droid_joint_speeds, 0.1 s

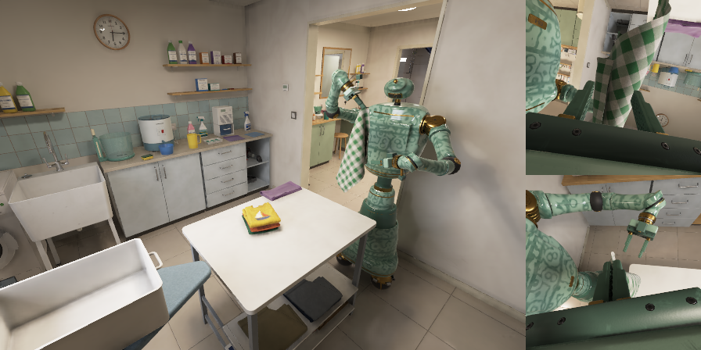R joints 101 8 -38 64 160 -138 -162, 448 1 1450, -21 67 -71, 96 29 0, 2. L joints 55 36 -38 77 163 -113 -37, 466 143 1173, -31 -90 -30, 94 -33 0, 55. Torso joints 439. Base. Camera 1722 728 1637, -57 -72 -40, -78 62 -2

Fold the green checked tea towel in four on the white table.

[0.00, 0.00, 0.00, 0.00, 0.00, 0.00, 0.00, 1.00, 0.00, 0.00, 0.00, 0.00, 0.00, 0.00, 0.00, 0.50, 0.000, 0.000, 0.000, 0.00]
